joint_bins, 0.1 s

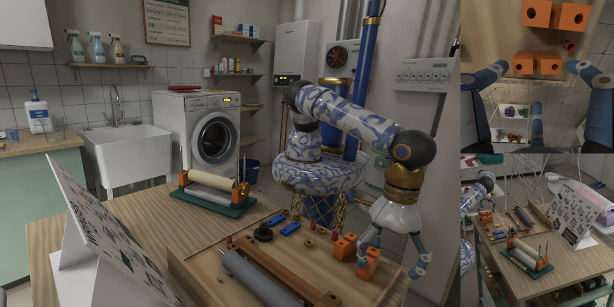R joints -19 67 60 69 -57 74 -73, 450 431 61, 0 -1 -100, -87 49 -1, 94, tips 0 -55 146, 48 27 147, -47 27 146. Torso joints 567. Base. Camera 1005 517 444, -66 -69 -30, -72 69 1

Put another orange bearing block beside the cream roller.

128 129 127 128 128 127 128 170 128 128 128 128 128 128 128 128 128 128 128 128 128
